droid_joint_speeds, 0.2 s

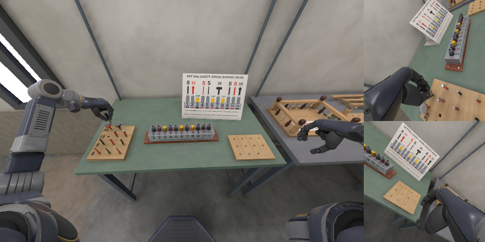R joints 101 71 -51 111 83 -95 1, 348 -442 258, 0 1 -100, 100 0 0, 36, tips 15 21 125, 24 72 126, 7 72 125, -10 40 66, -21 40 59. L joints 59 67 -49 72 76 -88 -39, 554 375 184, 1 0 -100, -78 63 -1, 1, tips 16 -39 125, 23 -52 125, 6 -56 125, -10 -42 59, -22 -40 54. Torso joints 612. Base. Head 0 46. Camera 114 0 615, 70 0 -72, 0 -100 0

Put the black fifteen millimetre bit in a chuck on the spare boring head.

[0.00, -0.02, -0.01, 0.01, -0.02, 0.01, -0.01, 0.63, 0.000, 0.000, 0.000, 0.000, 0.000, 0.000, 0.000, 0.000, 0.000, 0.000, 0.000, 0.000, 0.000, 0.000, 0.000, -0.14, -0.18, -0.22, 0.75, -0.40, 0.24, 1.12, 1.00, -0.001, -0.007, -0.004, 0.000, 0.000, 0.000, 0.000, 0.000, 0.000, 0.000, 0.000, 0.000, 0.000, 0.000, 0.000, 0.006, 0.000, 0.000, 0.00, 0.00, 0.00]
